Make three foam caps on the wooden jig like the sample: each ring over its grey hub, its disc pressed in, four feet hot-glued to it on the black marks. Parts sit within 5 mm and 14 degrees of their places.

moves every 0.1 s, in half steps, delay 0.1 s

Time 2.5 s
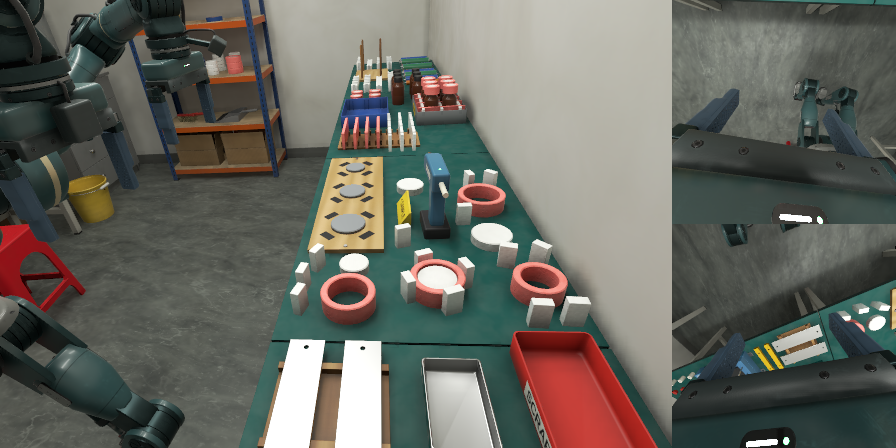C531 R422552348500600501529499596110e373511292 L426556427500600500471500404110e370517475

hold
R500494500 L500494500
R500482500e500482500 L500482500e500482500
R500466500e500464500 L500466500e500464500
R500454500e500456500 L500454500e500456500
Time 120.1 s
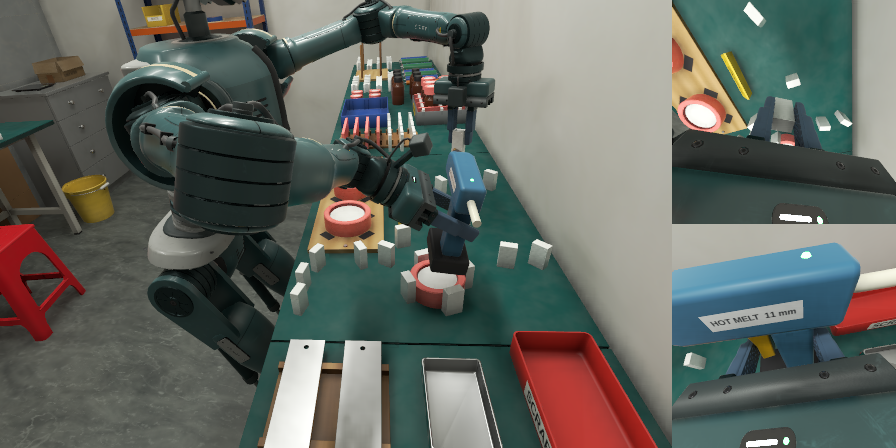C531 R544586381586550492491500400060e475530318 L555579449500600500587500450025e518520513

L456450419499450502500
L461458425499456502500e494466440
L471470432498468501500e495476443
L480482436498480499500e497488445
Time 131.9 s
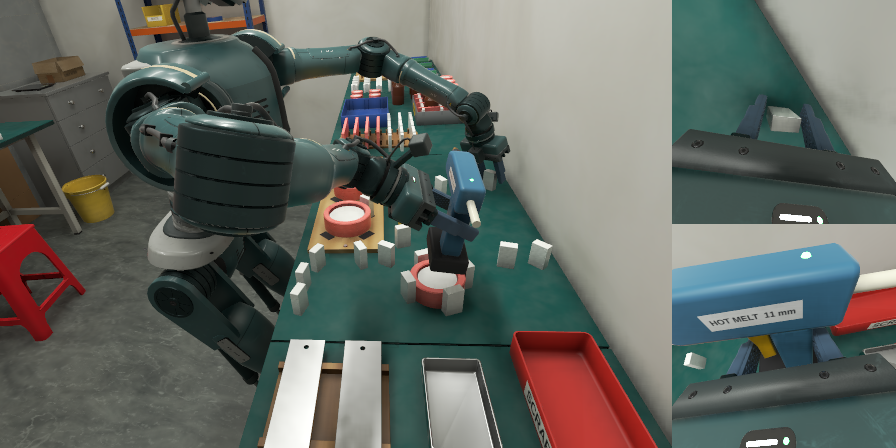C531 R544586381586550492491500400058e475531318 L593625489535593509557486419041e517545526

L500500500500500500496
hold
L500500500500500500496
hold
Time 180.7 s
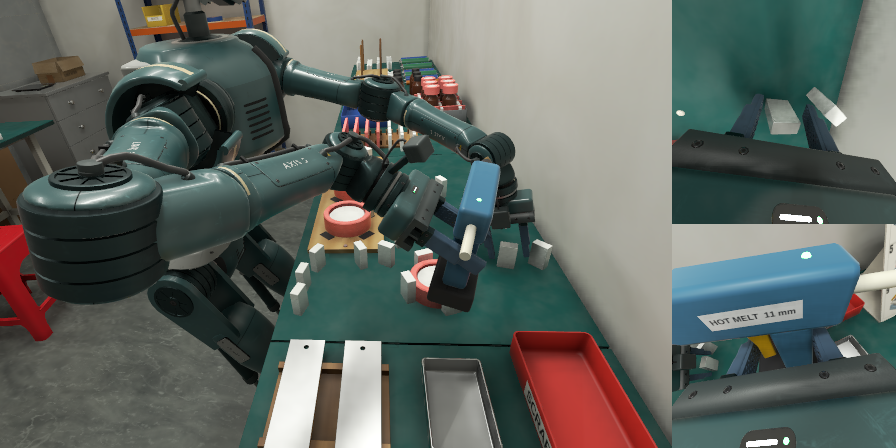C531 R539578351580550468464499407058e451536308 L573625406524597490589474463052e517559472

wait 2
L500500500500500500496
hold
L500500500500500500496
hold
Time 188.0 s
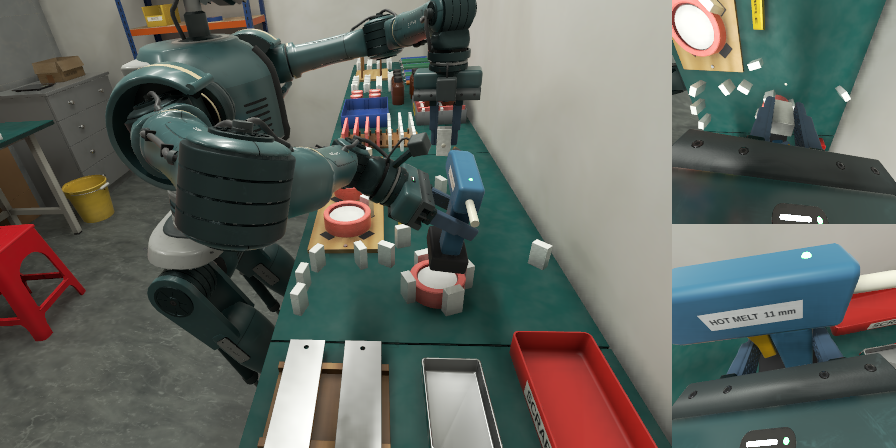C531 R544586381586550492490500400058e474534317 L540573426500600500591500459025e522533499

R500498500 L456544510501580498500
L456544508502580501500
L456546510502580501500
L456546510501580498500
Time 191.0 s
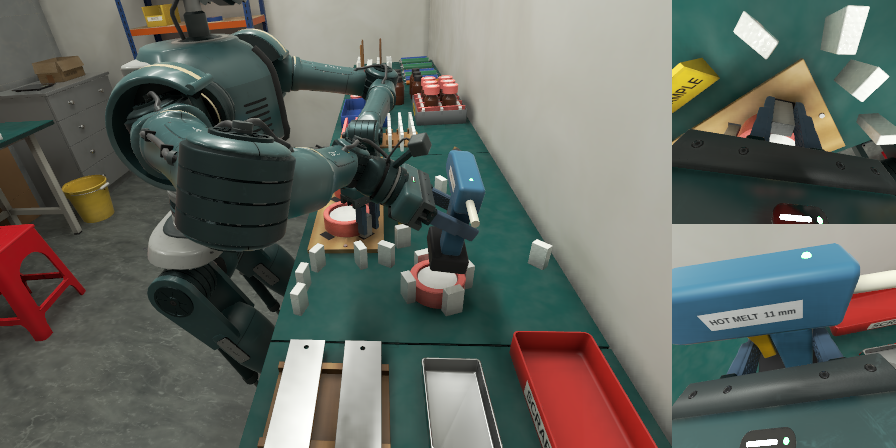C531 R544586381586550492490500400058e474534318 L505622435500600499423500436025e520559509

L499500502500500500500
hold
hold
L499500502500500500521
hold
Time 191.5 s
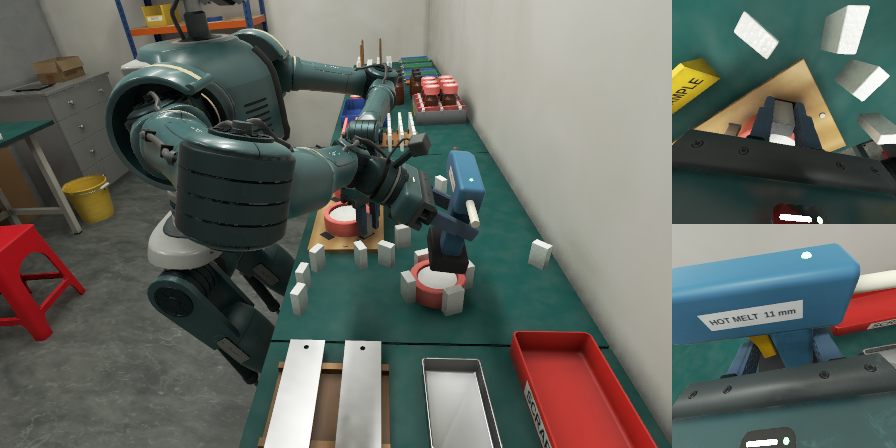C531 R544586381586550492490500400058e474534318 L505622435500600499423500437027e520559509

hold
hold
hold
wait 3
L498480499
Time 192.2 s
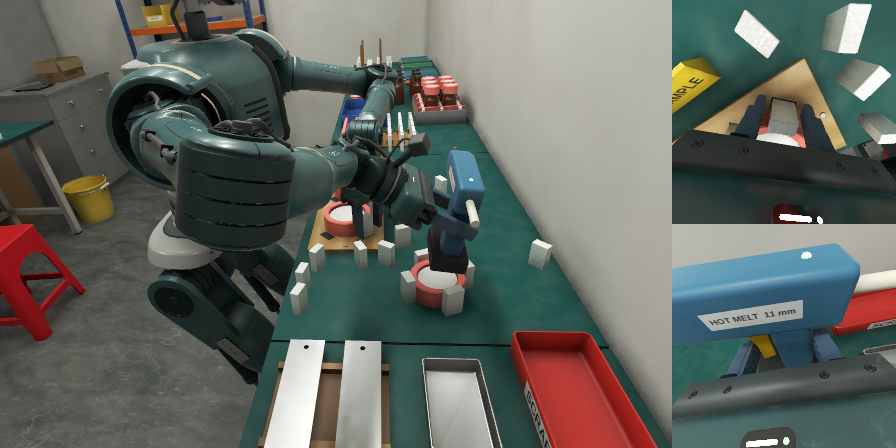C531 R544586381586550492490500400058e474534318 L505622435500600499423500437046e520559509

L498458499
L500442500
L499436502
L498446501
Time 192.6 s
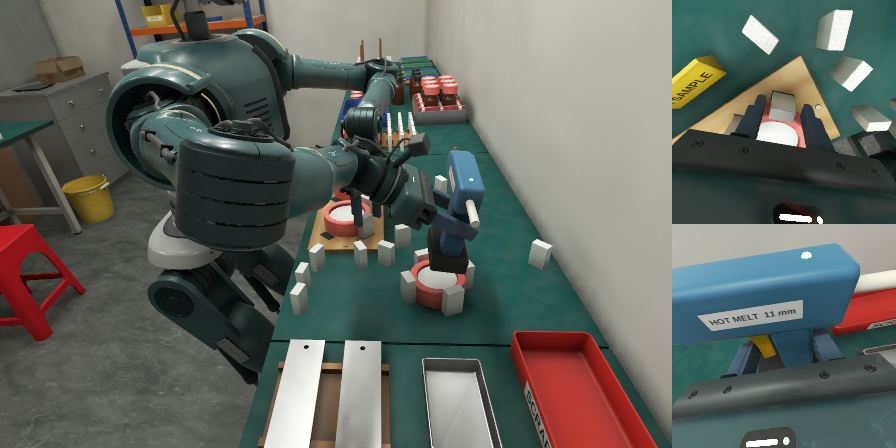C531 R544586381586550492490500400058e474534318 L505612435500600499423500437046e521553509

L498460499
L500478500
hold
hold
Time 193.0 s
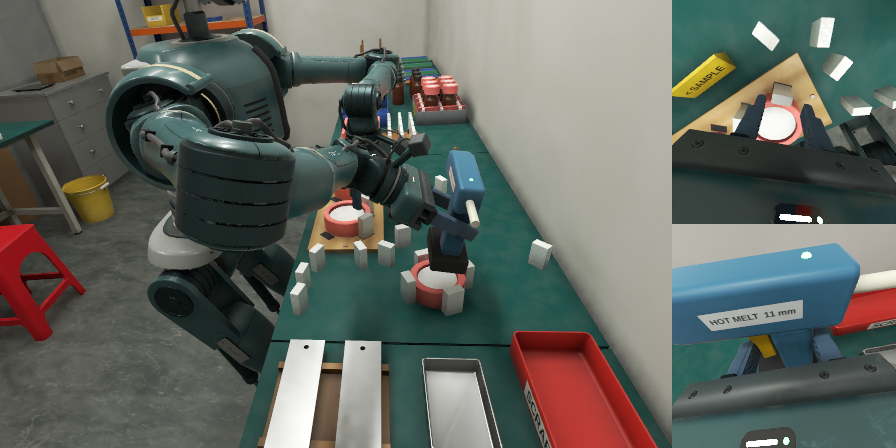C531 R544586381586550492490500400058e474534318 L505605435500600499423500437046e522550509

hold
B503500500
B511500500
B516500500
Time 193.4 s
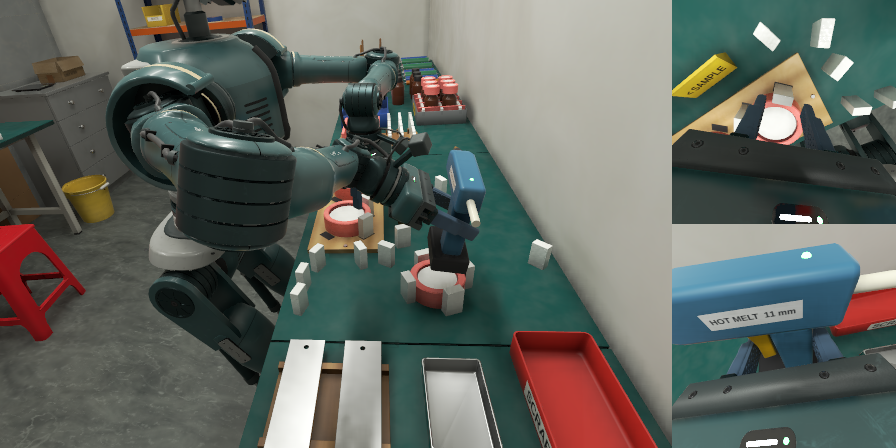C531 R545586381586550492490500400058e476534317 L507605435501600499423500437046e524550509

B513500500
hold
hold
hold
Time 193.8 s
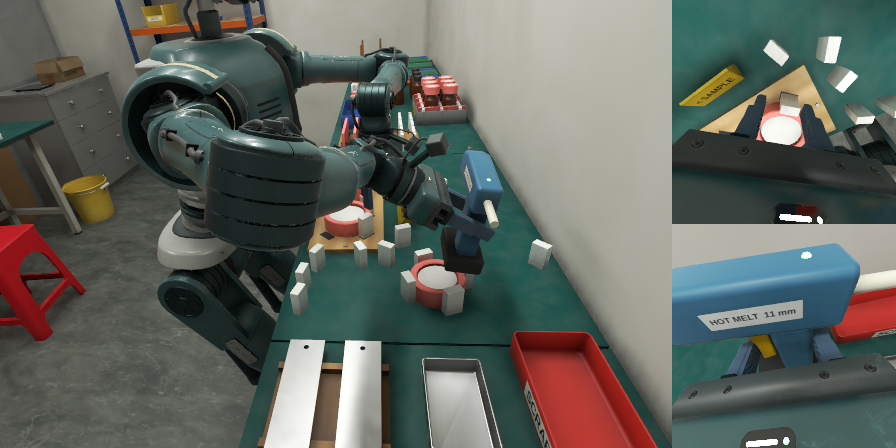C531 R549586380586550492490500400058e480534317 L510605435500600499423500437046e527550509

hold
hold
hold
R494492476500506500500 L515500492502478499509
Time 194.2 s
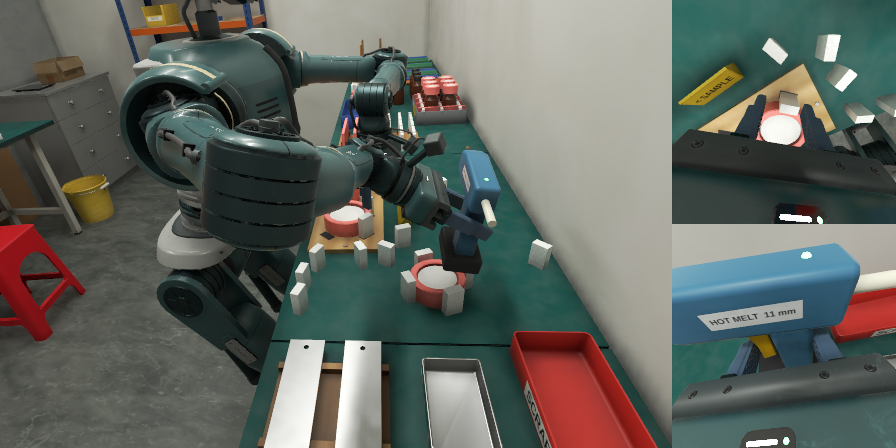C531 R549586380586550492490500400058e480534317 L510605435500600499423500437046e527550509

R489484449500514500500 L532500484504454499500
R486480430500518500500 L544500477504436499500
R487476421500520500500 L551500475506426500500
R486476417500522500500 L553500473506420502500
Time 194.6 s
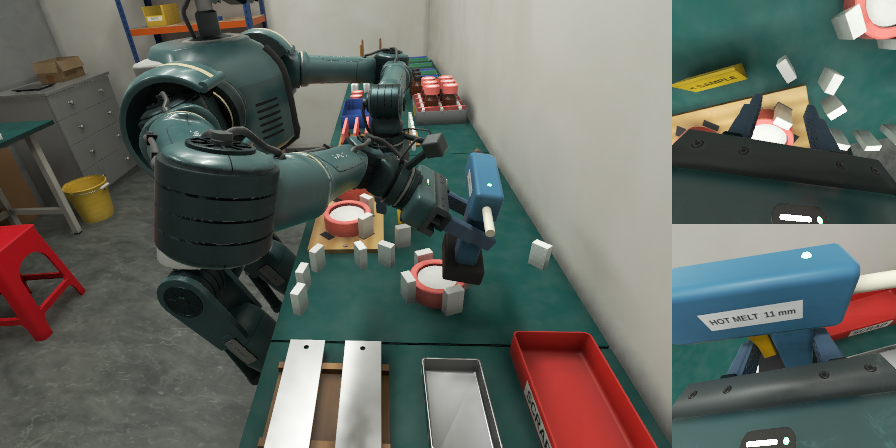C531 R546582366584550481478500403058e468534311 L519605430500600504459504409055e527550503

R485478421500522500500 L554500471506420502500
R487480436500518500500 L554500471508420502500
R491484452500514500500 L551500473505420504500
R495490474 L549500472503420505500
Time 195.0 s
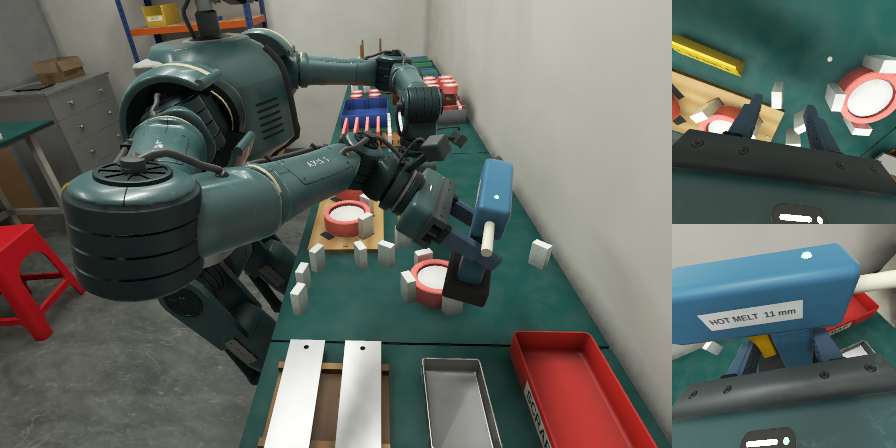C531 R544578351581550469464500407058e457536308 L531605424495600508520509402055e528550495

L547500474500420508500
L547500474500420508500
L544500475498420508500
L542500476498422508500
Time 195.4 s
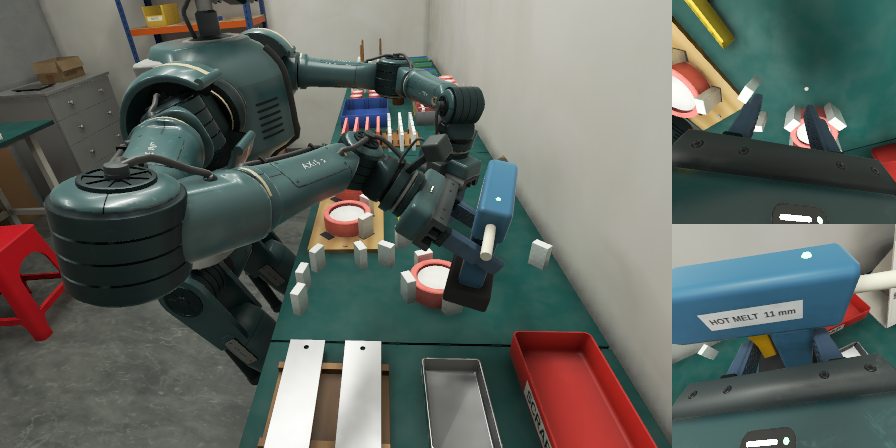C531 R544578350581550469464500407058e456536307 L541605418485599502572512432055e527552489

L542500476498420508500
L539500478496420507500
R500498500 L539500480495420505500
L538500482495422505500
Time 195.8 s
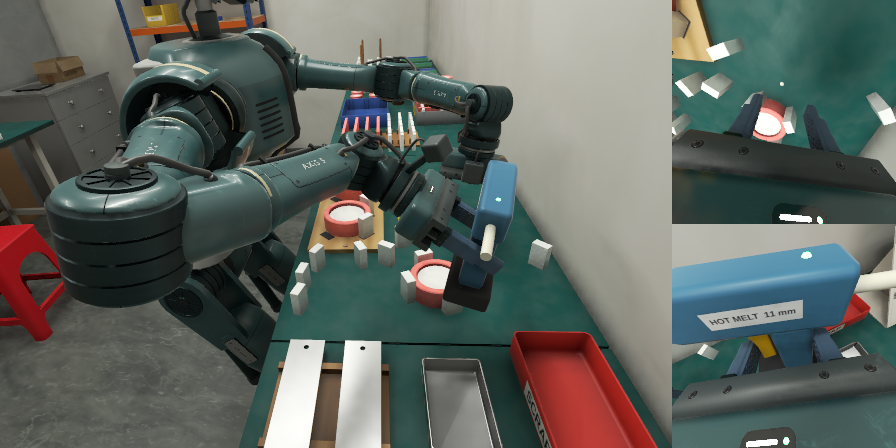C531 R544578350581550469464500407058e456536307 L550606413483598490598516486055e527553486

L536500481494420507500
L536500483494420507500
L537500486494420507500
L535500487492420506500
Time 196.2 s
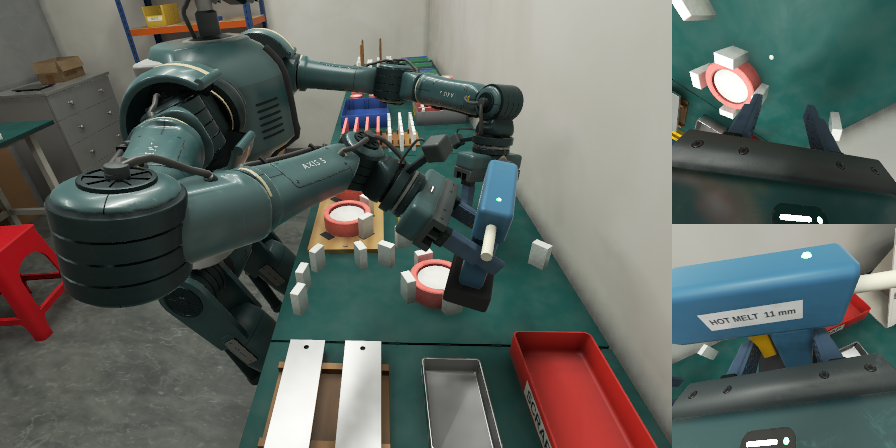C531 R544578350581550469464500407058e456536307 L559606409489597476587521545055e527554487

L534498489493420504500
L534498489493418504500
L534500491493420504500
L533500493490420506500
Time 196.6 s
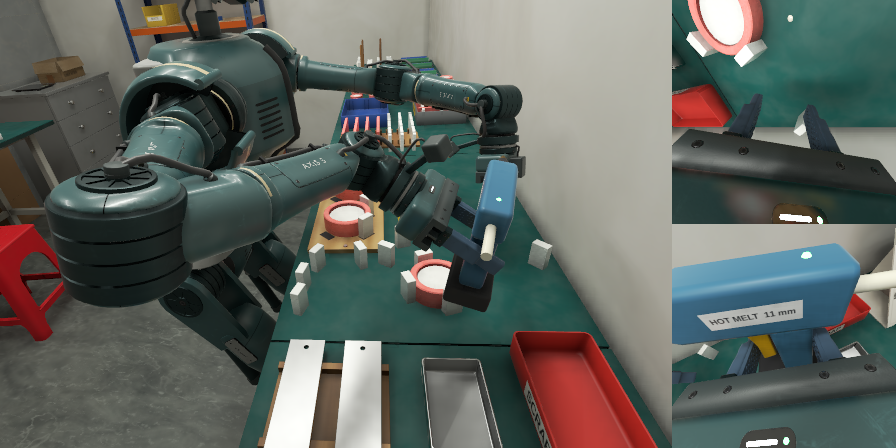C531 R544578350581550469464500407058e456536307 L566606406504595469545527585055e527555489

L531500494491420504500e499508504
Re503492503 L530500496491420504500
L528500495491420504500
L528500497491420502500
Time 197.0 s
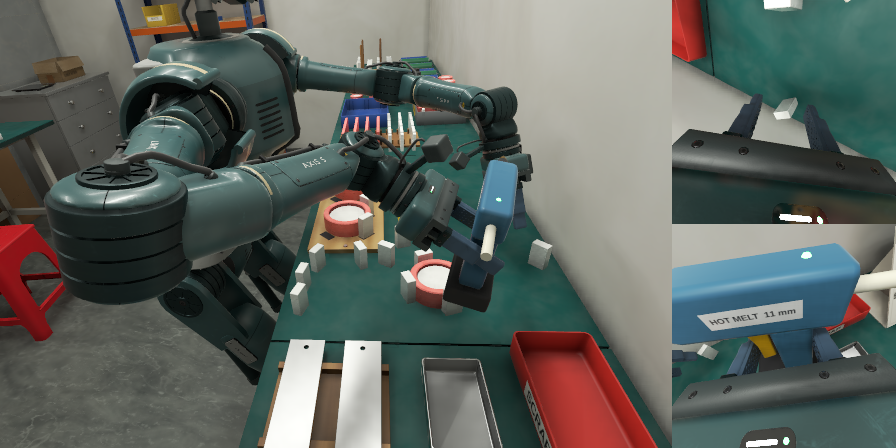C531 R544578350581550469464500407058e456535308 L573606405521593470486533593055e526555488

L527500501494424498500
L522500502497438497500
L516500502497454497500
L508500500498476499500
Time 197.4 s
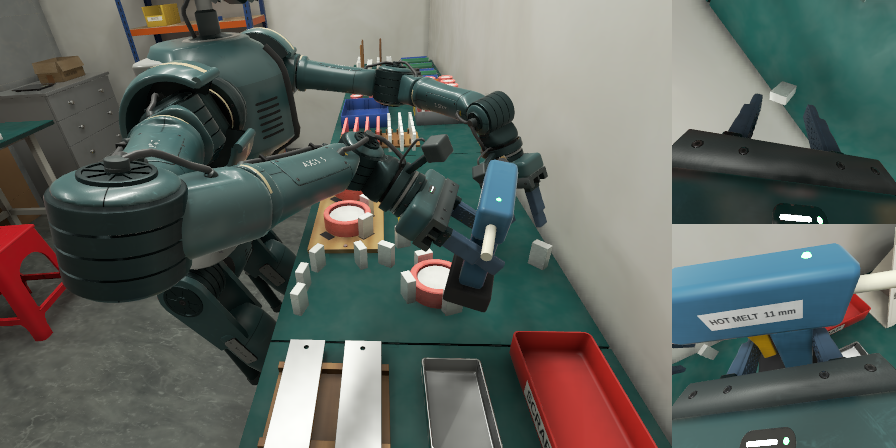C531 R544578350581550469464500407058e456535307 L578606405536591480446537576055e526555484

L502498501500492500500
hold
hold
hold
hold
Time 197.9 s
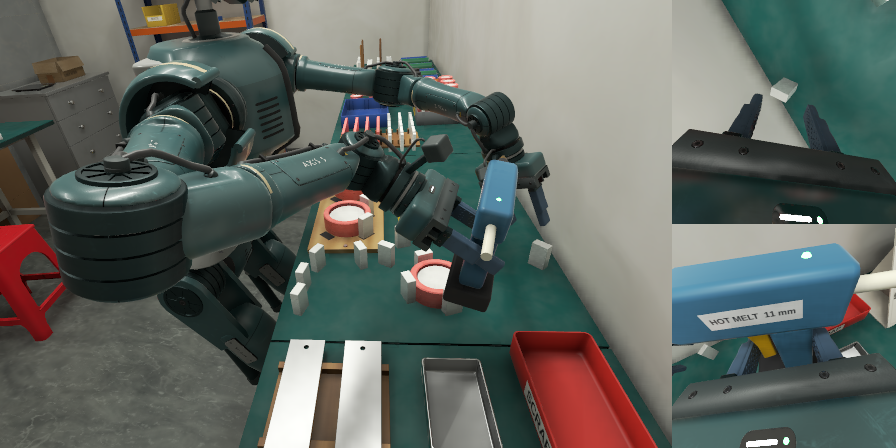C531 R544578350581550469464500407058e456535307 L579606405536591482444537574055e526554483

L510526494
L522554488500502500500
L526568482
L527566485
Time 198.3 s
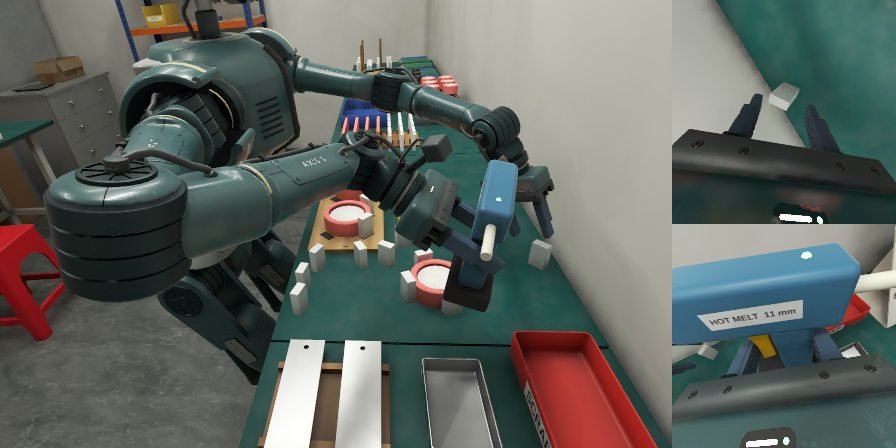C531 R544578350581550469464500407058e456535307 L583615403536592481444537574055e524558477

L522556489
L514540494
L507520496
hold
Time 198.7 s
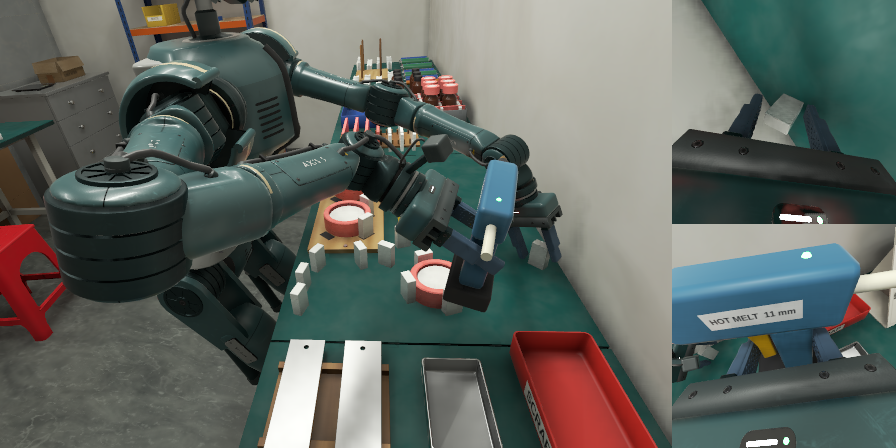C531 R544578350581550469464500407058e456535308 L586625401536592481444537574055e520562470

hold
hold
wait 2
L502498501
hold
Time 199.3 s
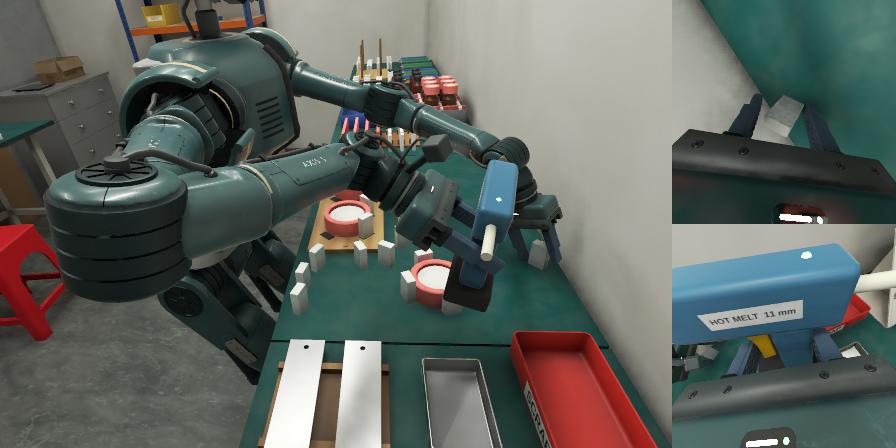C531 R544578350581550469464500407058e456535307 L586625401536591481444537574055e520562470

hold
hold
L498500499500500500496
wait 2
L500500500500500500496
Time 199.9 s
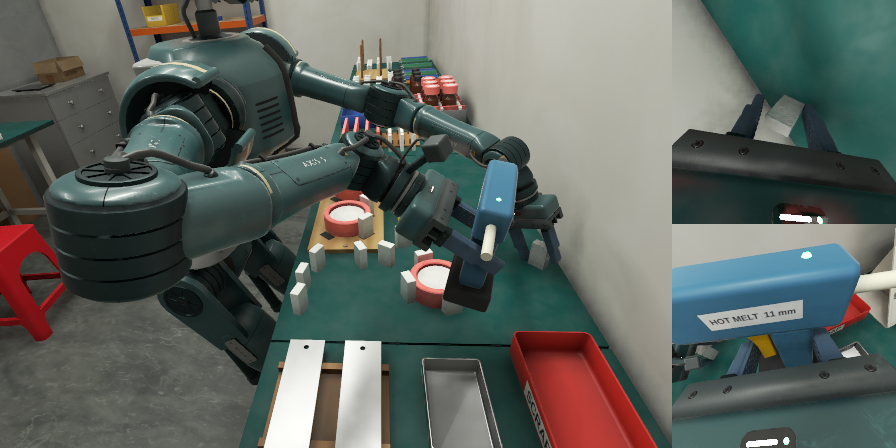C531 R544578350581550469464500407058e456535307 L586625401536591481444537574051e520562470

hold
L500498500500500500496
hold
L499502502500500500496
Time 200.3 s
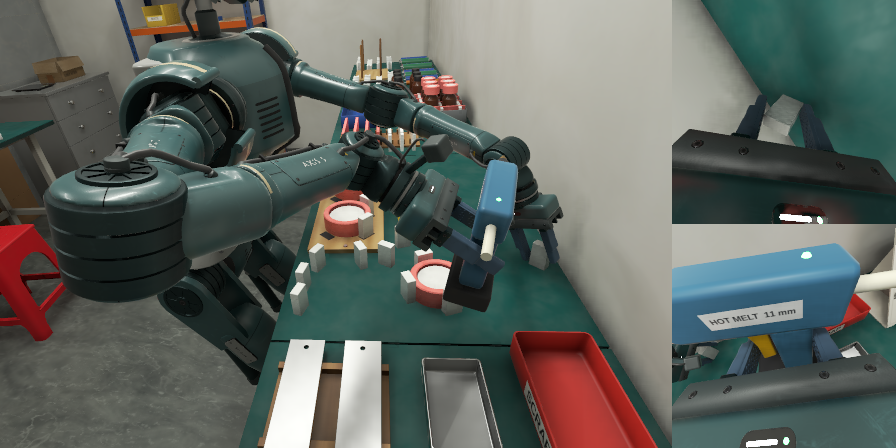C531 R544578350581550469464500407058e456535307 L586624401536591481444537574043e520562469

hold
L500504500500500500496
hold
L500504500498500499496
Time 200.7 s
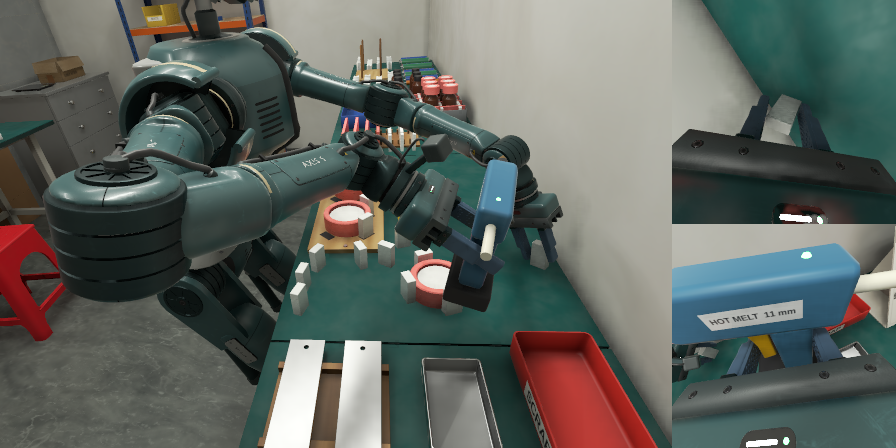C531 R544578350581550469464500407058e456535307 L586624401536591482444537574038e520562470

hold
L502504501500500500496
hold
L500500500500500500496
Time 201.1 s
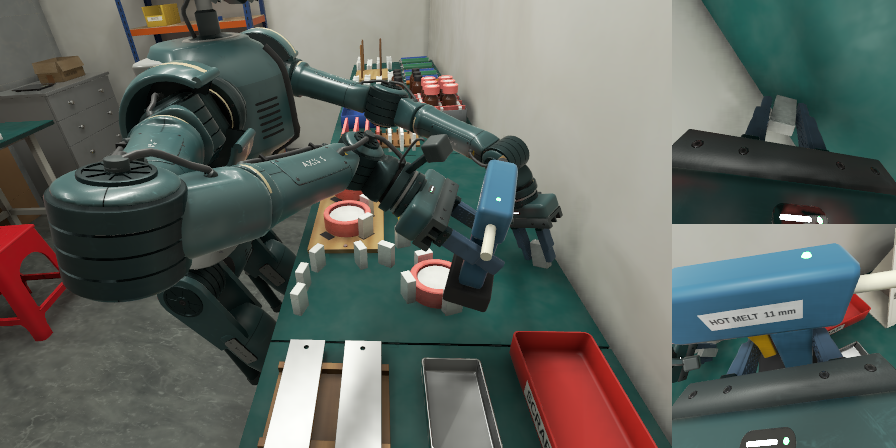C531 R544578350581550469464500407058e456535307 L586625401536591481444537574032e520562470

hold
L500500500500500500496
hold
L500500500500500500496
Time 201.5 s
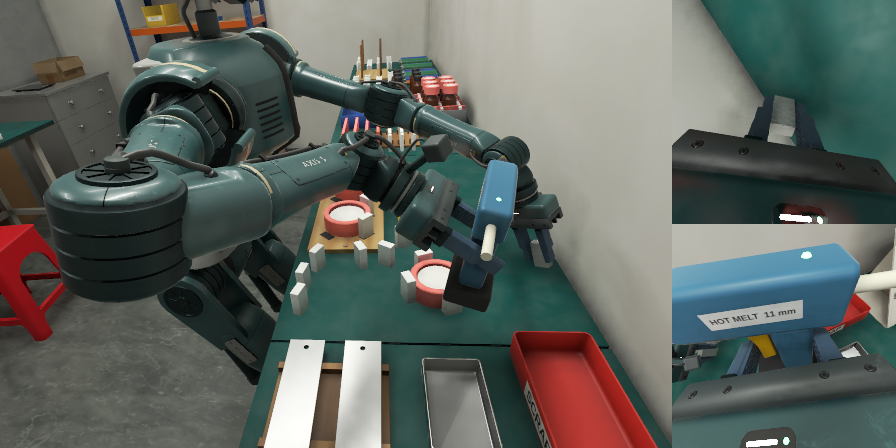C531 R544578350581550469464500407058e456535307 L586625401536591481444537574027e520562470

hold
hold
hold
hold
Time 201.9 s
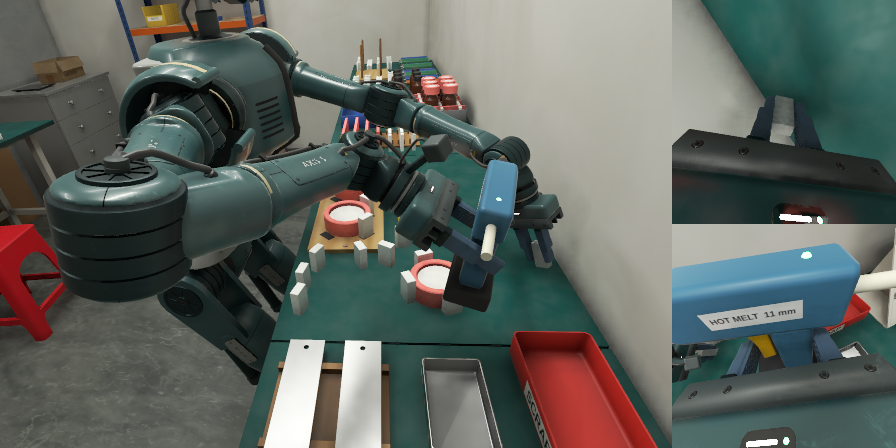C531 R544578350581550469464500407058e456535307 L586625401536591481444537574025e520562469

L500470500
L498438499500502500500
L489410503500508500500
L475402508501518502500
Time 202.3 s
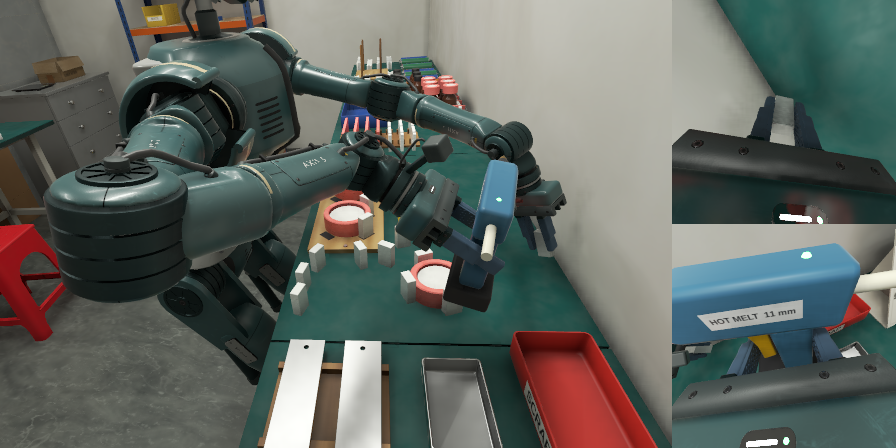C531 R544578350581550469464500407058e456535307 L585613401535591480446537576025e523557474

L448412515505540505500
L419434521509562507500
L407448528510574507500
R499498504 L404456531513578506500
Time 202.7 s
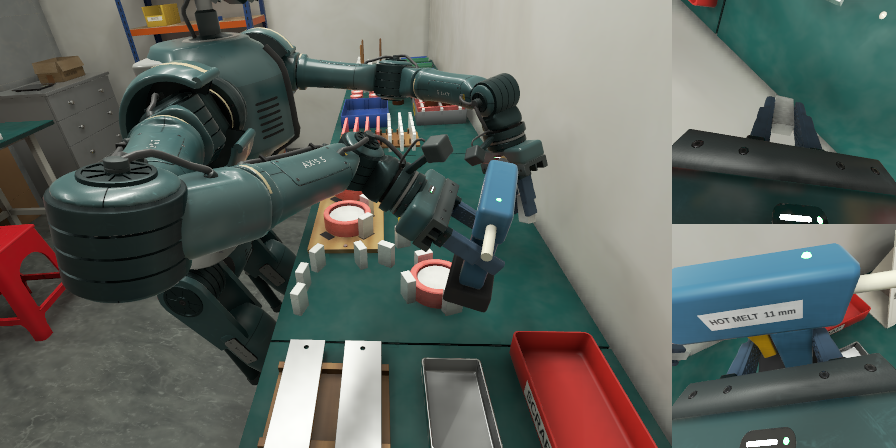C531 R544578350581550469464500407058e456535307 L570597406522594474480531593025e527551489

R503504526500494500500 L406458530513578504500
R509512550500488500500 L413458530514578502500
R512516568500482500500 L431458531513578497500
R513518580501478498500 L446458530513578497500
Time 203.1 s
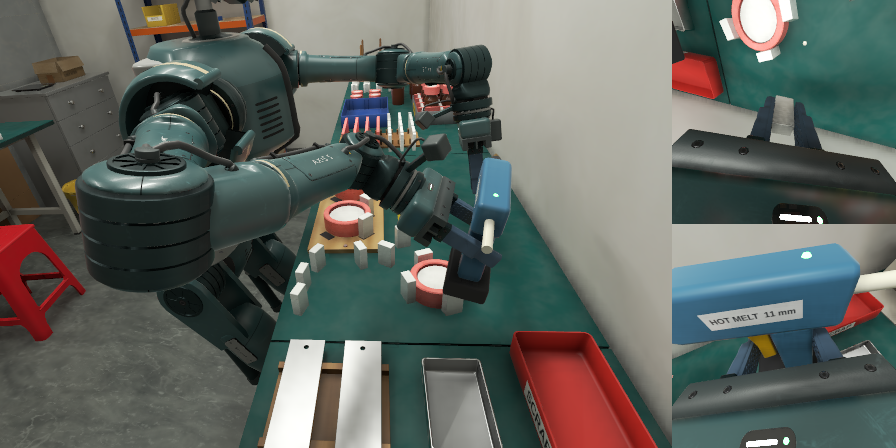C531 R545581360583550475472500404058e464534310 L552587413506597475536521591025e528546498

R514520585501478498500 L463458527514578496500
R513520580500478500500 L478458527512576495500
R511516565500482500500e551492527 L491456526512576495500
R507510550500486500500e536494520 L501456525512576493500
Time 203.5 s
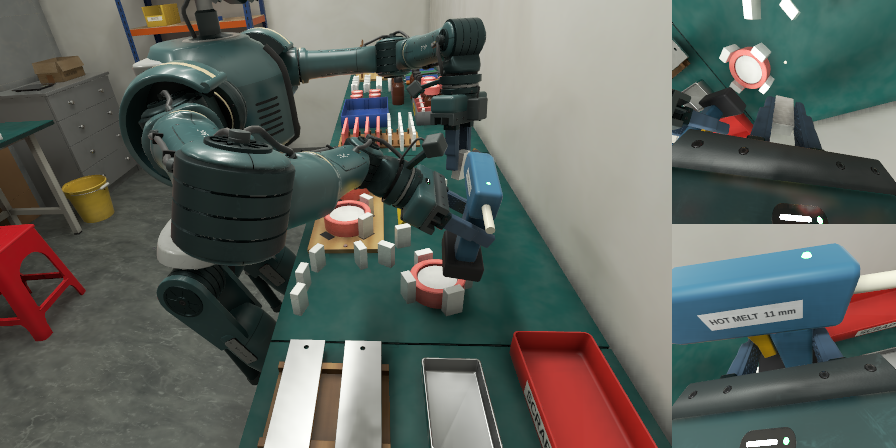C531 R548585377586550489487500401058e477534316 L547578419497599484582511556025e528540498

R503504526 L509456521510576488500
L511458513506574487500
L507462496505566489500
L504470478505556491500
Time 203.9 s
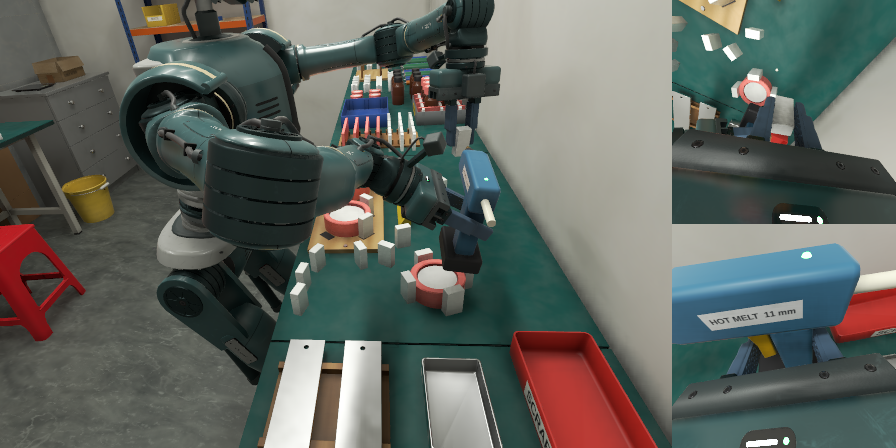C531 R549586380586550491490500400058e480534317 L549568421498600491600502505025e528534495

L501482467502532494500
L499494466501510498500
L498500479
hold
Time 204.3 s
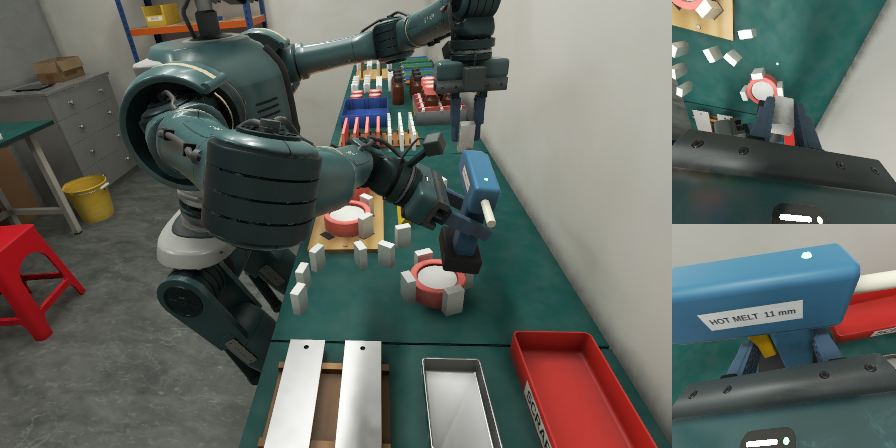C531 R549586380586550491490500401058e480534317 L549566415499600492600500490025e527531488

hold
hold
hold
R500498500500500500490 L500500500
hold
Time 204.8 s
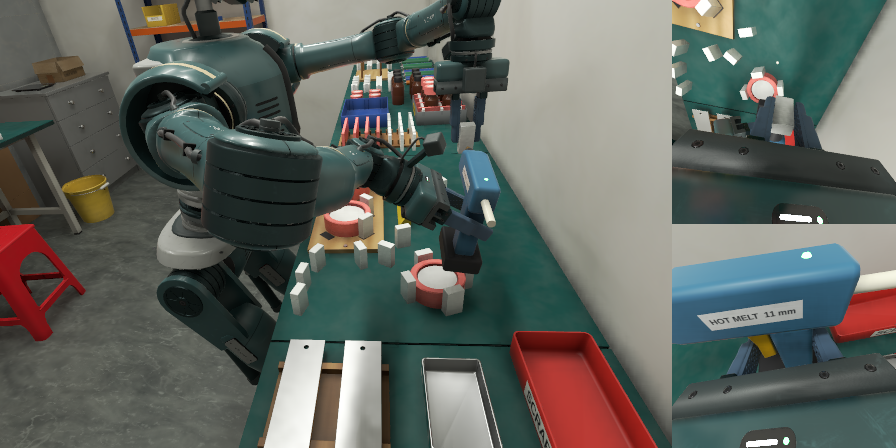C531 R549586380586550491490500401058e480534317 L549566415499600492600500490025e527531488

R499498502502500501490
R498498501500500500490
R498496499500500500490
R500498500500500500490
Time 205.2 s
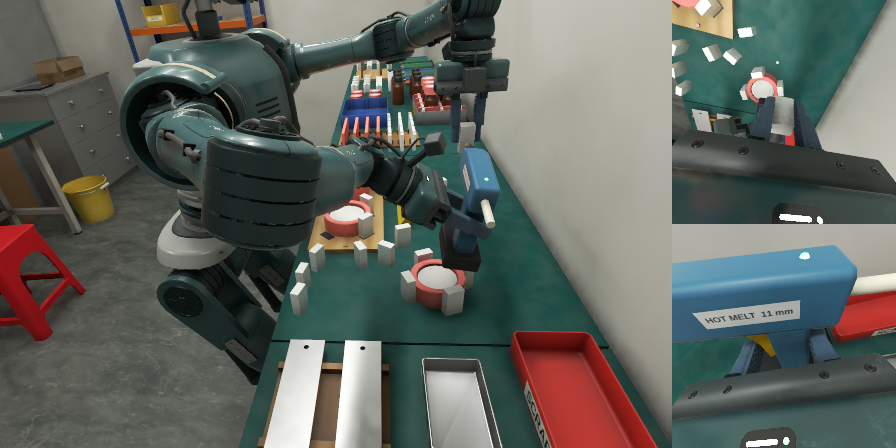C531 R549586380586550491490500401052e480534317 L549566415499600492600500490025e527531488

hold
hold
hold
R498498501500500500508
